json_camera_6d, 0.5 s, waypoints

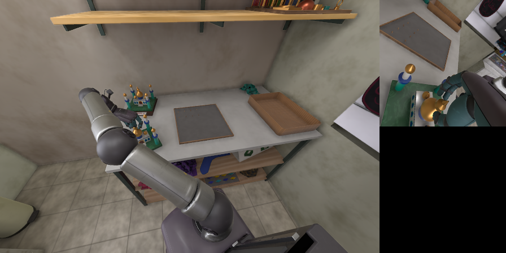R -305 -1 701, 3 70 72, 100 -8 3, 30, tips 14 24 124, 24 69 125, 6 69 125, -10 40 61, -22 40 56. Base. Camera 1466, 0 -71 -71
{"arm": {"position": [-0.305, -0.001, 0.701], "rotation": [-0.073, -0.713, 0.697, 0.997, -0.076, 0.026], "gripper": 0.030, "thumb": [0.014, 0.024, 0.124], "index": [0.024, 0.069, 0.125], "middle": [0.006, 0.069, 0.125], "ring": [-0.010, 0.040, 0.061], "little": [-0.022, 0.040, 0.056]}, "base": [0.000, 0.000, 0.000]}

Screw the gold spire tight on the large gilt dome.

{"arm": {"position": [-0.304, 0.000, 0.699], "rotation": [-0.726, -0.499, 0.472, 0.687, -0.536, 0.490], "gripper": 0.029, "thumb": [0.015, 0.025, 0.124], "index": [0.024, 0.069, 0.125], "middle": [0.006, 0.069, 0.125], "ring": [-0.010, 0.040, 0.065], "little": [-0.021, 0.039, 0.059]}, "base": [0.000, 0.000, 0.000]}
